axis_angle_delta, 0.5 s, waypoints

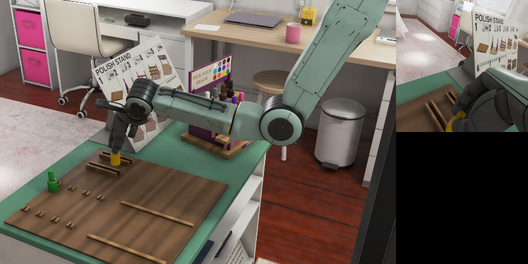R 632 -272 114, 30 0 -95, 3 -100 1, 6, tips 19 43 148, 31 66 150, 8 68 150, -13 49 70. Base. Camera 480 900 803, -6 -87 -48, -100 6 2

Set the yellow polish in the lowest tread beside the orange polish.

position: -9.8 -4.5 3.9; rotation: 0.17 -0.24 0.96 1.3; gripper: 0.0; thumb: 0.2 1.1 -0.3; index: -0.1 -0.6 -0.2; middle: 0.0 -0.6 -0.2; ring: -0.1 0.3 -0.3
base: 0.0 0.0 0.0
